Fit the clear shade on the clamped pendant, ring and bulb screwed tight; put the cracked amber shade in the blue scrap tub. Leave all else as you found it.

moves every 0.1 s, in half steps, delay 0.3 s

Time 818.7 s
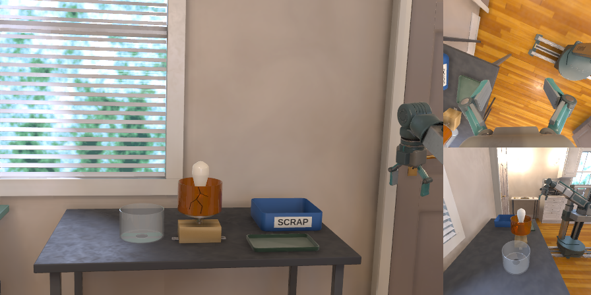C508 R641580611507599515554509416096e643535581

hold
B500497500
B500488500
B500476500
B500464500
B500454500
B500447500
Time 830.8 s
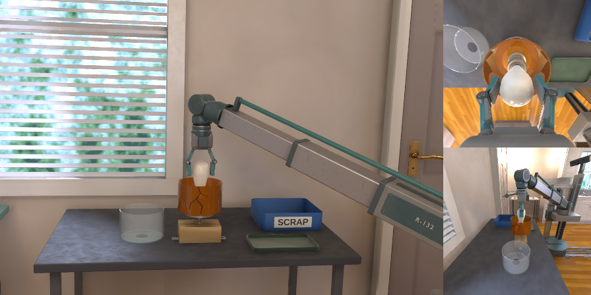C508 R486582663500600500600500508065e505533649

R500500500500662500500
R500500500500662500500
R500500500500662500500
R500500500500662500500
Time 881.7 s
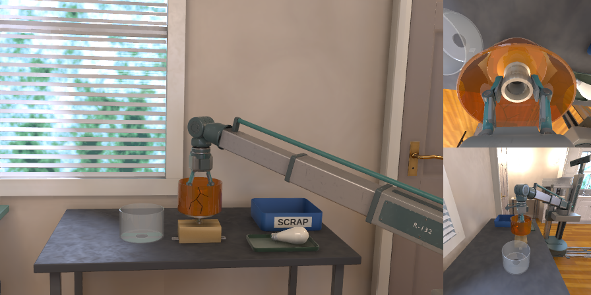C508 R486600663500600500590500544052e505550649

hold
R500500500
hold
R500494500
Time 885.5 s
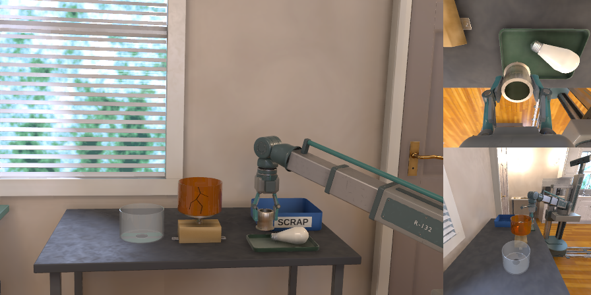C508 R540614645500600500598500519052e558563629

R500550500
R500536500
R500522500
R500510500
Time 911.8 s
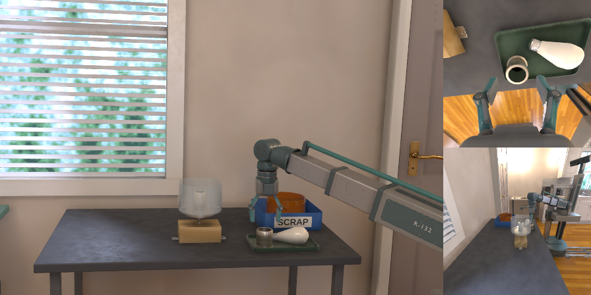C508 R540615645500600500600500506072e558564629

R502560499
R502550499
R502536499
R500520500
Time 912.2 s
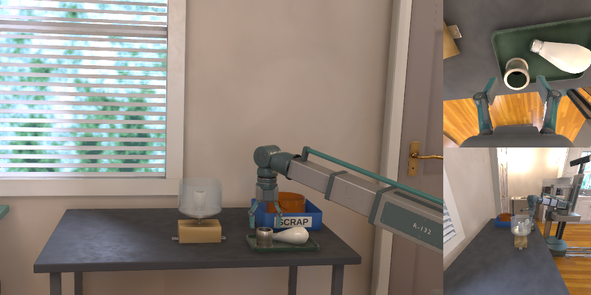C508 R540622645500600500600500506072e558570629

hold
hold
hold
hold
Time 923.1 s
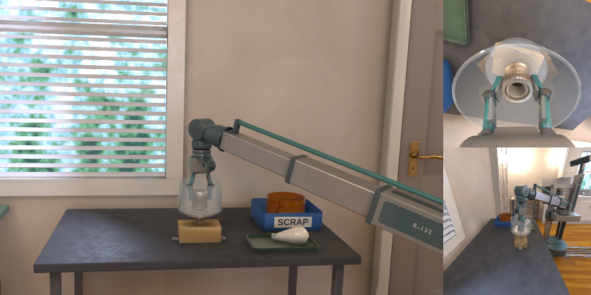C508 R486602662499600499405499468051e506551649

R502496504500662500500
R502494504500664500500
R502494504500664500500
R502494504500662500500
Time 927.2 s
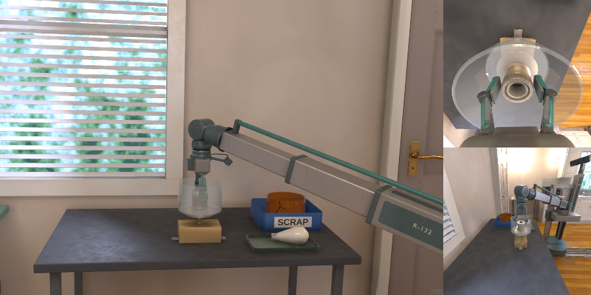C508 R486602663500600500532500405063e506552649

R500500500500338500500
R500500500500338500500
R500500500501338502500
R500500500501366502500
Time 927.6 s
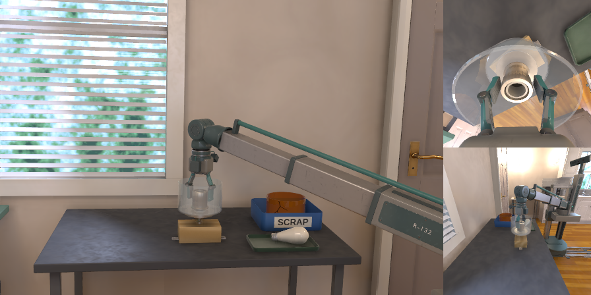C508 R486602663500600500594500467063e505552649

R500500500500414500500
R500500500500458500483
hold
hold
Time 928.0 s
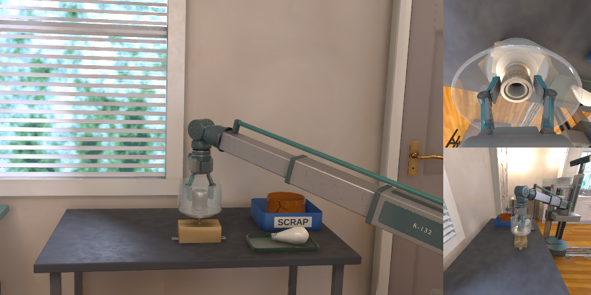C508 R486603663500600500586500550063e505552649

hold
hold
R501500502
R501500502500500500491
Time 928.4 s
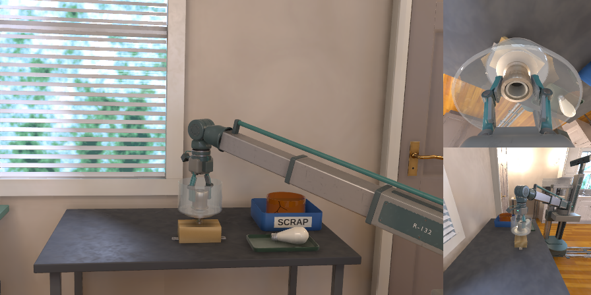C508 R486602663500600500576500565052e505552648

hold
hold
R501500502500550500500
R501500502500600500500
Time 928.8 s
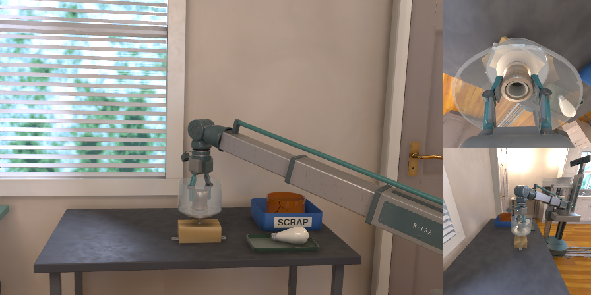C508 R486602663500600500576500565052e505551649

R501500502500638500500
R501500502500654500500
R501500502500660500500
R501500502500662500500
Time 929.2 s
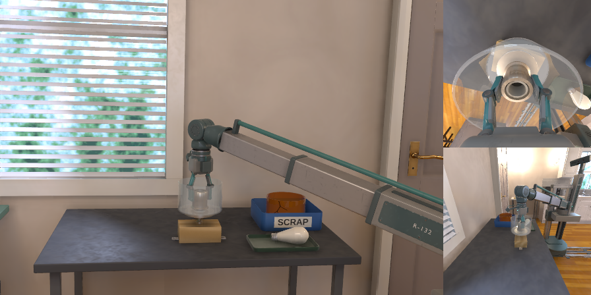C508 R486602663500600500592500540052e505552649

R501500502500664500500
R503500501500664500500
R504500503499664498500
R504500503499664498500
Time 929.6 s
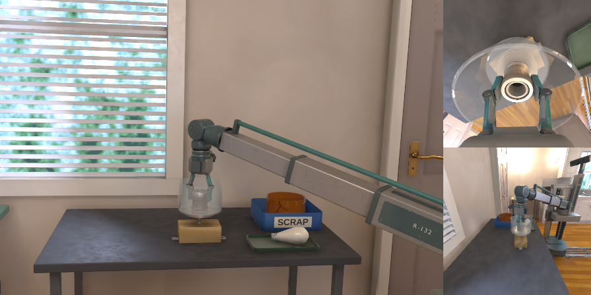C508 R486603663500600500590500456052e505552649

R503500501499664498500
R503500501499664498500
R503500501499664498500
R503500501499664498500
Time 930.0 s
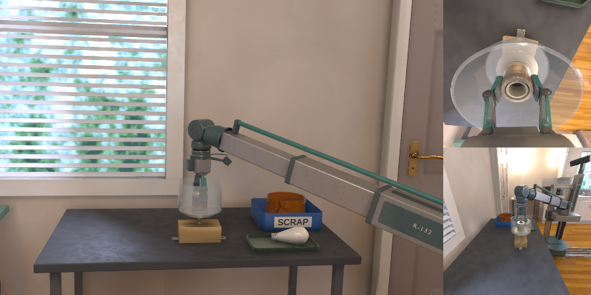C508 R486603663500600500521500402052e505552649

R503500501500664500500
R503500501500664500500
R503500501500662500500
R503500501500662500500
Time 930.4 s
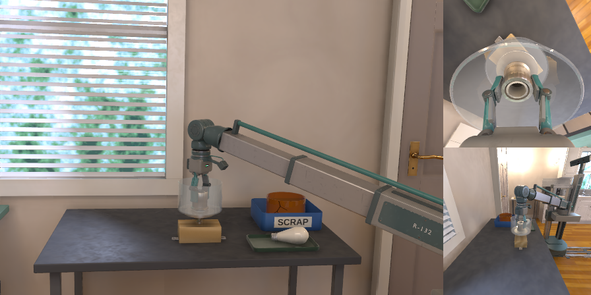C508 R486603663500600500436500423052e505552649

R503500501500664500500
R503500501500664500500
R503500501500664500500
R503500501500664500500
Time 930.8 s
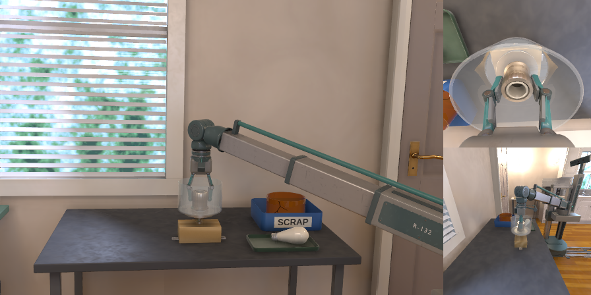C508 R486603663500600500400500501052e505552649

R503500501500664500500
R503500501500664500500
R501500502500664500500
R501500502500654500500
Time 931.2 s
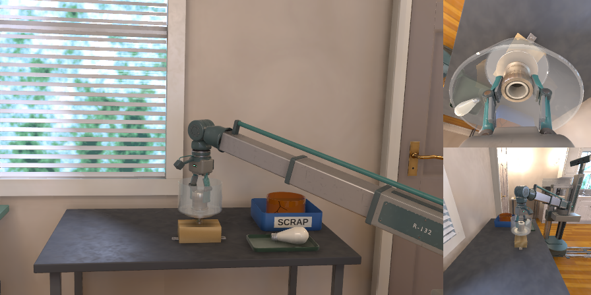C508 R486603663500600500439500579052e505552648

R501500502500614500500
hold
hold
hold
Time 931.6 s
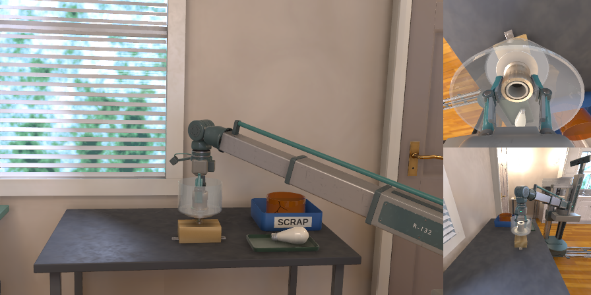C508 R486603663500600500521500598052e505552648

hold
hold
R501500502500502500500
hold
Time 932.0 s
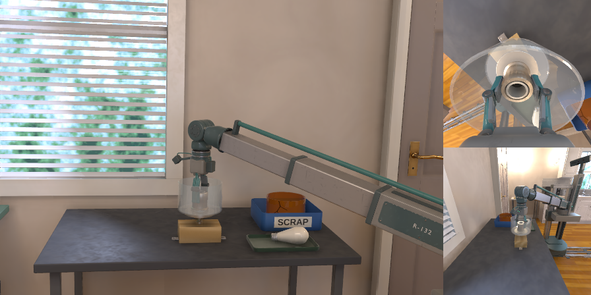C508 R486603663500600500538500592052e505552648

hold
R501500502500502500511
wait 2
R501500502500500500500
R500500500
hold
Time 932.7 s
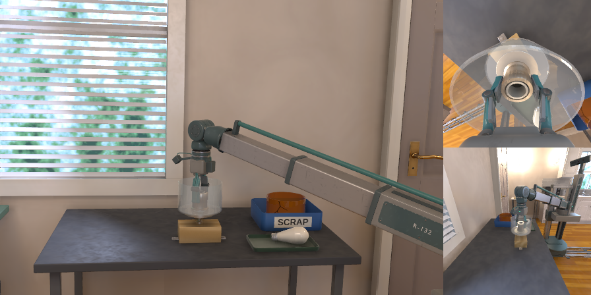C508 R486603663500600500539500592055e506552649

R500500500500474500500
R500500500500426500500
R500500500500382500500
R500500500500354500500
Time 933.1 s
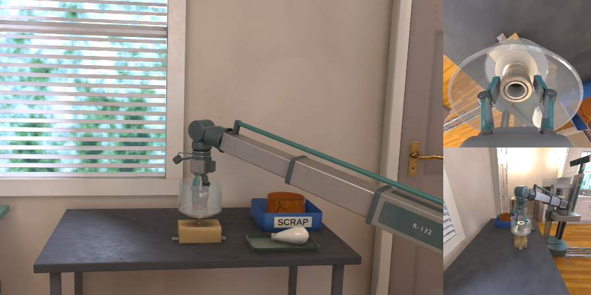C508 R486603663500600500539500592063e506552649

R500500500500344500500
R500500500500340500500
R500500500500338500500
R500500500500338500500
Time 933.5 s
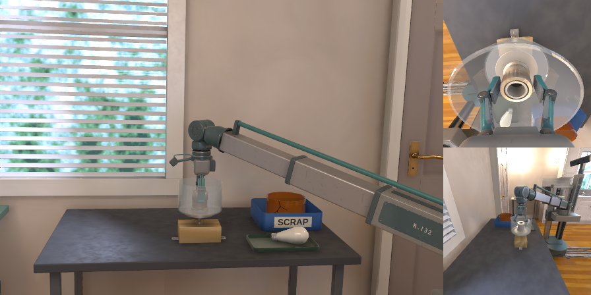C508 R486603663500600500478500597063e506552649

R500500500500338500500
R500500500500338500500
R500500500500338500500
R500500500500338500500
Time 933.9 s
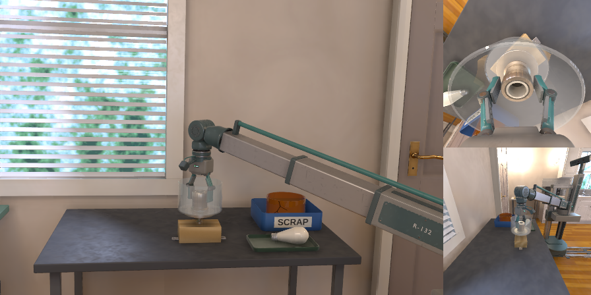C508 R486603663500600500410500544063e506552649

R500500500500338500500
R500500500500338500500
R500500500500338500500
R500500500500338500500
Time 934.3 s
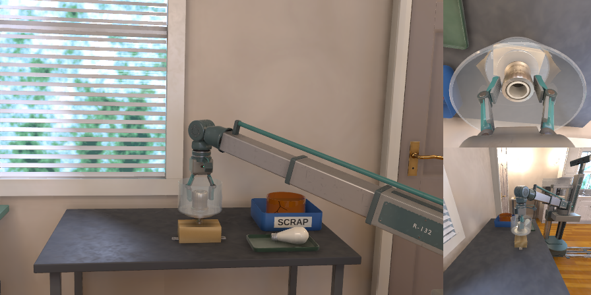C508 R486603663500600500410500457063e506552649

R500500500500340500500
R500500500500340500500
R500500500500338500500
R500500500500338500500
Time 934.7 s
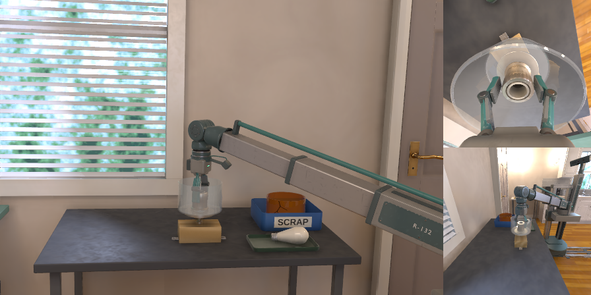C508 R486603663500600500478500403063e506552649

R500500500500338500500
R500500500500338500500
R500500500500338500500
R500500500500338500500
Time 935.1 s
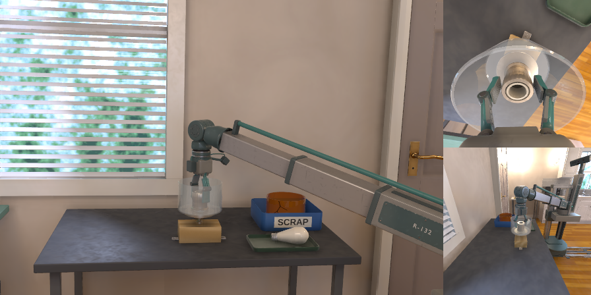C508 R486603663500600500562500421063e505552649

R500500500500338500500
R500500500500338500500
R500500500500366500500
R500500500500414500500
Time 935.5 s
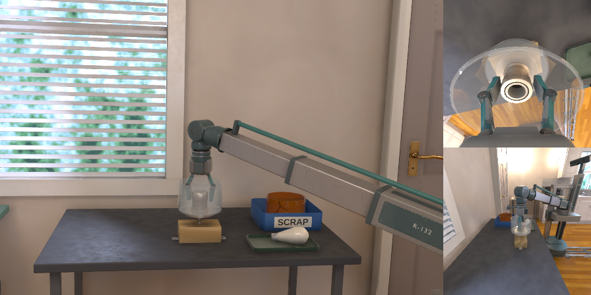C508 R486603663500600500600500500063e505552649

R500500500500458500483
hold
hold
hold
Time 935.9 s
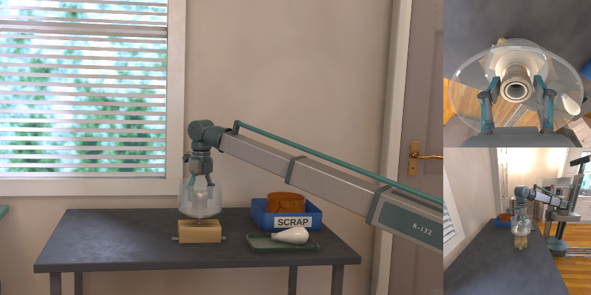C508 R486603663500600500578499562063e505552649

R503500501500500500500
hold
hold
R503500501500500500490
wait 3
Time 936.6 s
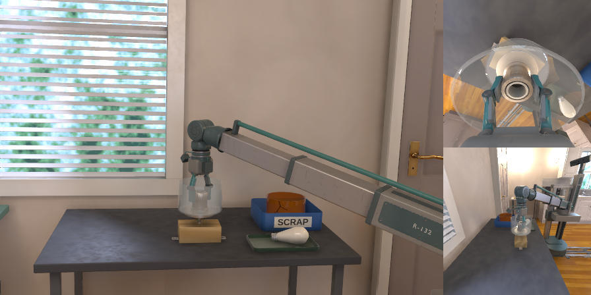C508 R485603663500600500576500566052e505552648

hold
hold
R503500501500550500500
R503500501500600500500
R503500501500640500500
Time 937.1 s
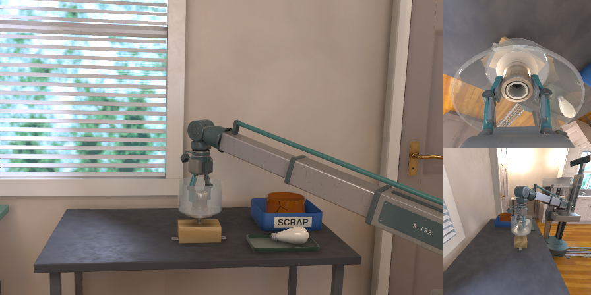C508 R485603663500600500575500566052e505552648

R503500501500656500500
R503500501500662500500
R503500501500664500500
R503500501500664500500
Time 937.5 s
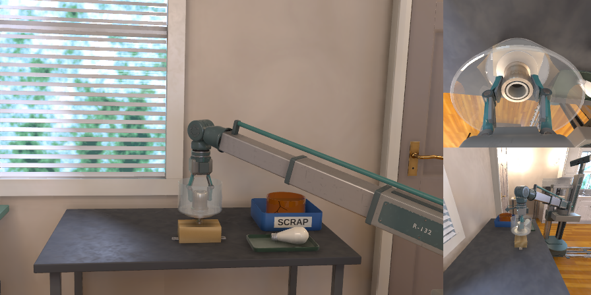C508 R486603663500600500598500520052e505552648

R503500501500664500500
R503500501500664500500
R503500501500664500500
R501500502500664500500
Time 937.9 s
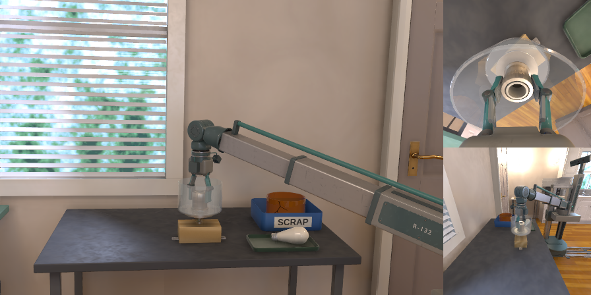C508 R486603663500600500577500437052e505552649

R501500502500664500500
R501500502500664500500
R501500502500664500500
R501500502500664500500
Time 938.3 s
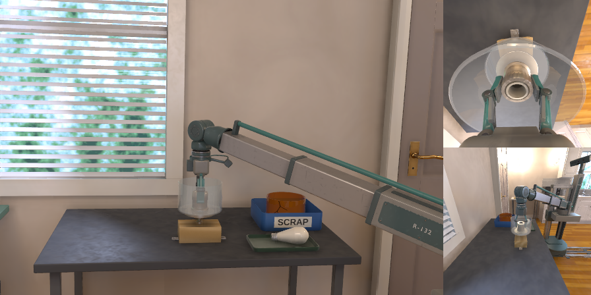C508 R486603663500600500499500400052e505552649

R501500502500664500500
R501500502500662500500
R501500502500662500500
R501500502500662500500
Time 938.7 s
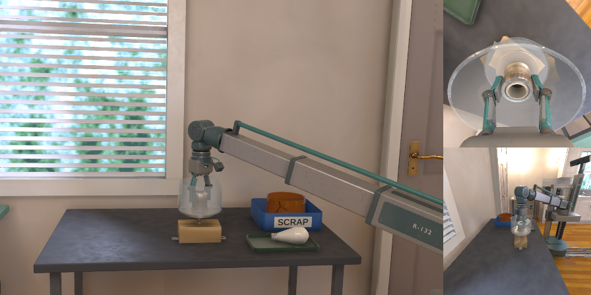C508 R486603663500600500421500439052e505552649

R501500502500664500500
R501500502500664500500
R504500503500664500500
R504500503500664500500
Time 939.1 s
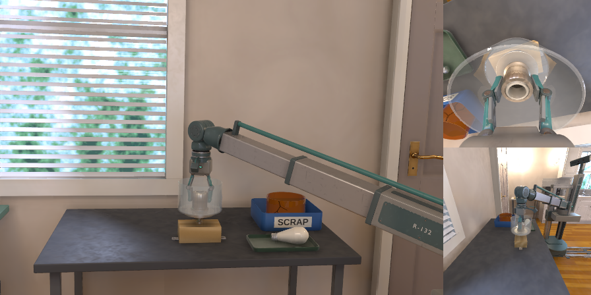C508 R486604663500600500403500523052e505552648

R504500503500664500500
R503500501500664500500
R503500501499654498500
R503500501499614498500
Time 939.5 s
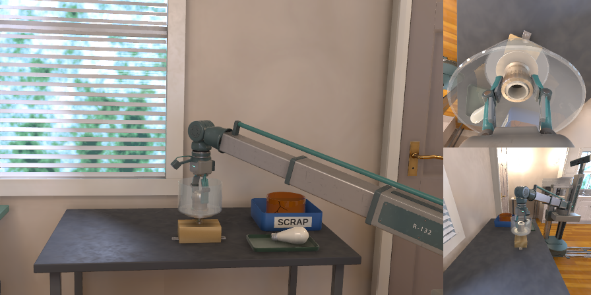C508 R485604663499600500458500591052e506553648

hold
hold
hold
R503500501500504500500
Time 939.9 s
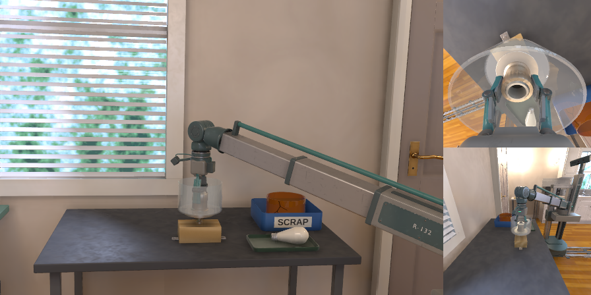C508 R485604663500600500532500595052e505553648

hold
hold
R503500501500500500511
hold
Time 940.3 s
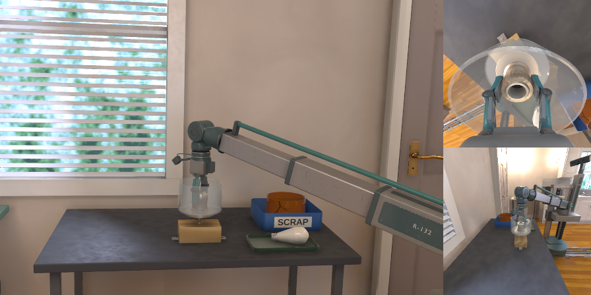C508 R485604663500600500539500592052e505553648

hold
hold
hold
hold
R500500500500474500500
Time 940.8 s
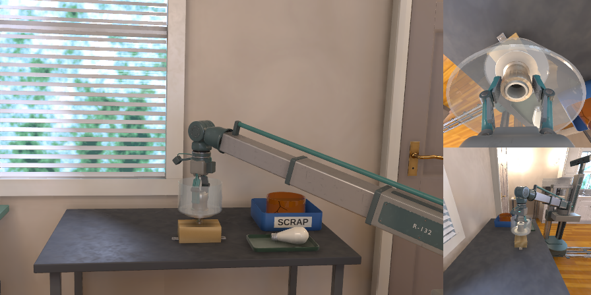C508 R486604663500600500539500592063e506553648

R500500500500428500500
R500500500500384500500
R500500500500358500500
R500500500500348500500
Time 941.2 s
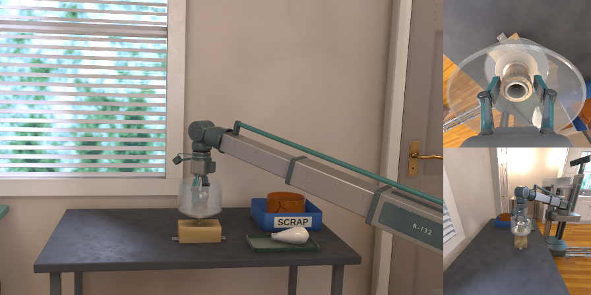C508 R486604663500600500536500593063e506553648

R500500500500344500500
R500500500500342500500
R500500500500342500500
R500500500500342500500
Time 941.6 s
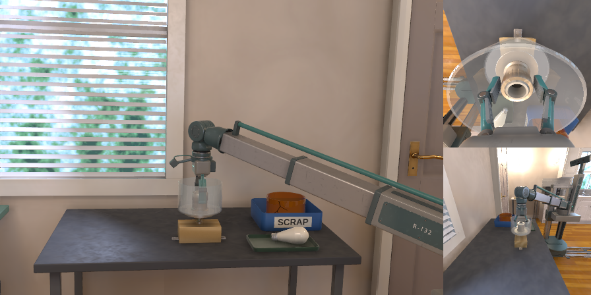C508 R486604663500600500468500595063e506553648

R500500500500342500500
R500500500500366500500
R500500500500414500500
R500500500500458500483
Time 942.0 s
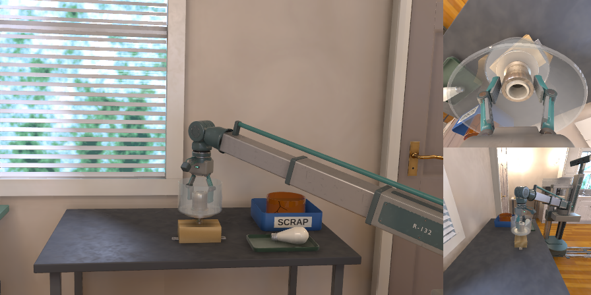C508 R486604663500600500407500537063e506553649

hold
hold
hold
hold
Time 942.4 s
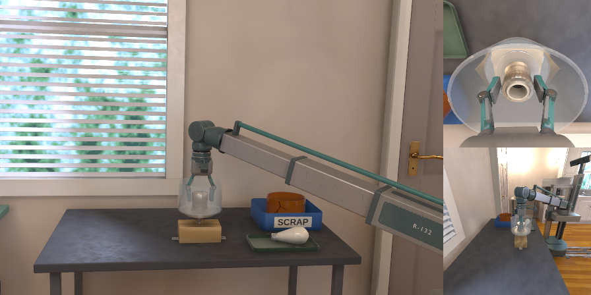C508 R486604663500600500402500480063e506553649

hold
hold
hold
R503500501499546498490
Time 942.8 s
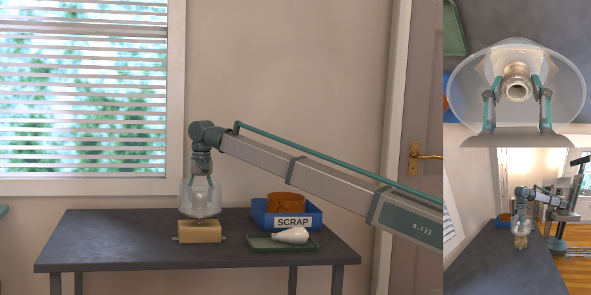C508 R486604663499600500403499478053e506553649

R503502501499590498500
R503502501499626498500
R503502501501640497500
R503502501501638497500
R503502501499630498500
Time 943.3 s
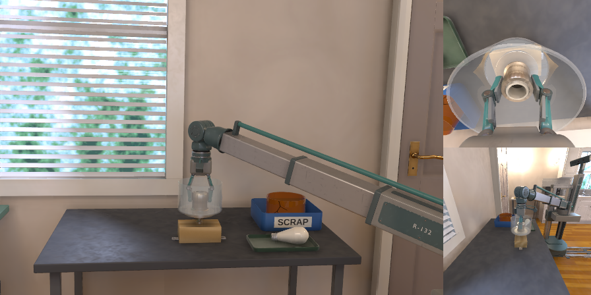C508 R486604663499600500400499505053e506553649

R503502501499612498500
R503500501499594498500
R501500502499584498500
R501500502499578498500
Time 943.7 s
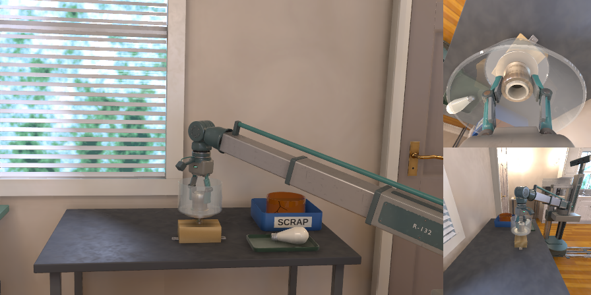C508 R486604663499600500429499571053e506553648

R501500502499576498500
R503500501499572498500
R501500502499554498500
hold
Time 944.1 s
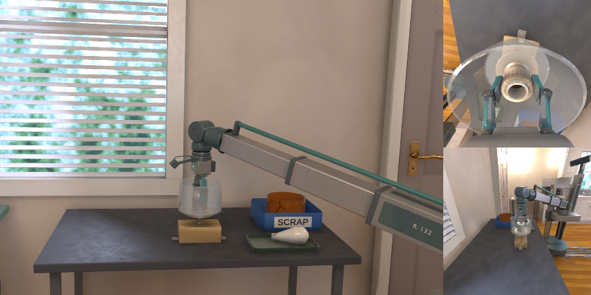C508 R486604663499600500469499595053e506553648

hold
hold
hold
hold
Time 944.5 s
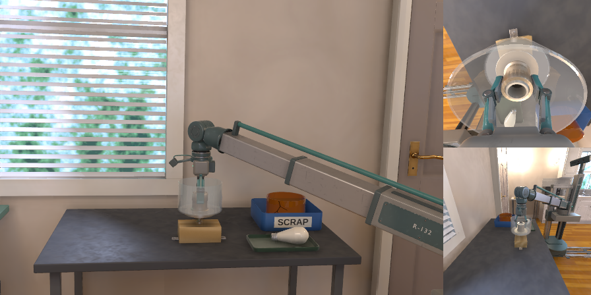C508 R486604663500600500495500600052e505553649

R501502502501504502514
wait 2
R500500500
R499500498500500500500
hold
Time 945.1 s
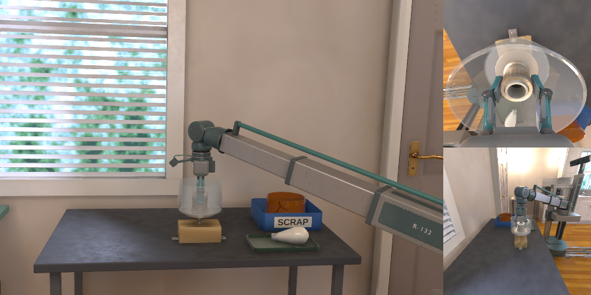C508 R486604663500600500496500600058e506553649

hold
R500500500
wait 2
R500486500
R500468500
R500438500
R502412499
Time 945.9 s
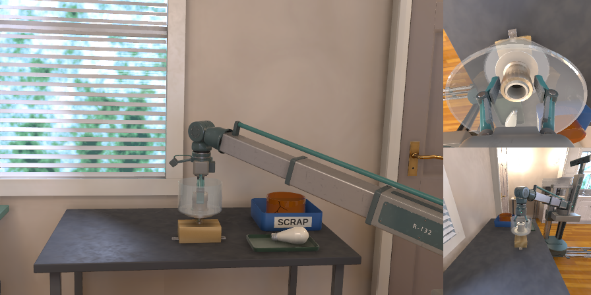C508 R486604663500600500497500600065e506553649

R509398500501500502500
R521394498501502506500
R554412495503506514500
R586434492506510524503
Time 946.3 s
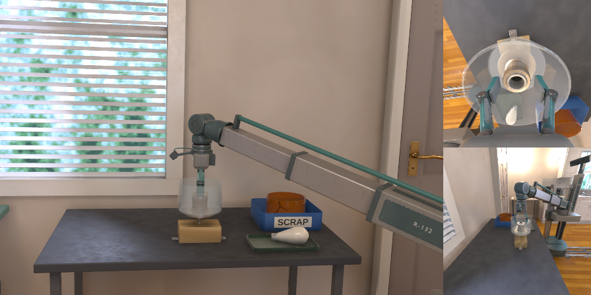C508 R486596663500600500497500600065e506546649

R617462487508514534500
R634486485509514538500
R638516485509516540500
R637542486509514540500
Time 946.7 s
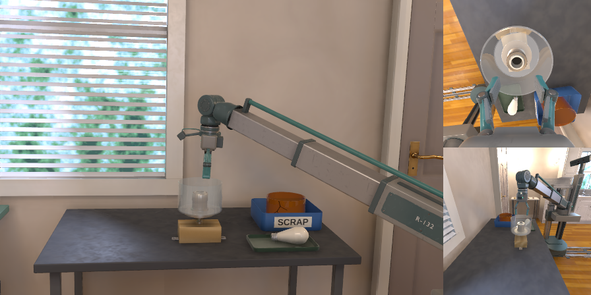C508 R493581662493600502499498600065e515533647

R632566486507514539500
R630582487506514537500
R628588486506514537503
R628588486504514538500
